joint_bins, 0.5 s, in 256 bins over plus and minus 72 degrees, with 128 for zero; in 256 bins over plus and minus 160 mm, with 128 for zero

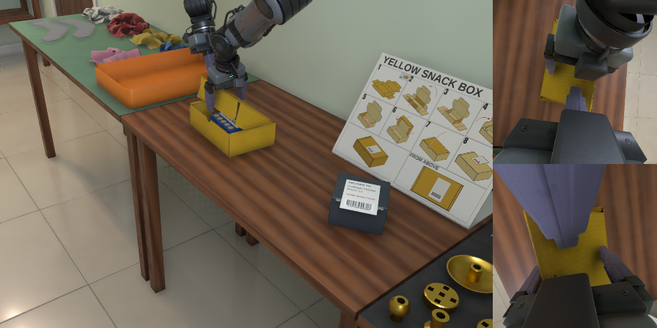R joints 30 20 -92 84 -27 -43 24, 282 27 99, 14 27 -95, 99 5 16, 94. L joints 47 41 -110 102 -22 -20 41, 272 79 158, 2 -46 -89, -100 -5 1, 0. Torso joints 683. Base. Camera -334 -1101 666, 45 73 -52, 86 -51 4

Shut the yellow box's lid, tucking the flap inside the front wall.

127 128 128 129 128 127 129 255 125 126 127 125 131 128 125 2 128 128 128 128
